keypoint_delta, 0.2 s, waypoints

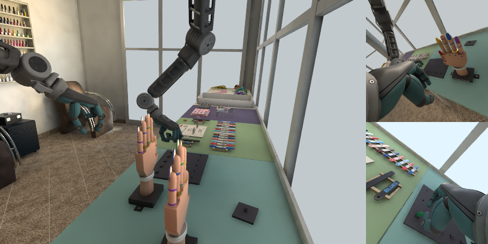R -44 368 913, 6 100 -2, 96 -6 -26, 6, tips 18 32 106, 18 62 108, 7 43 75, -10 40 66. L -286 216 641, 9 99 8, -80 12 -58, 25, tips 16 -26 124, 23 -67 125, 6 -66 126, -10 -40 66. Camera 425, 1 28 96, 100 -2 0

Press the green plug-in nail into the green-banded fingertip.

R500500500504500499496500501t500500500i500499500m500500500r500500500 L502499500499500500499501500t500500500m500499500r500500499
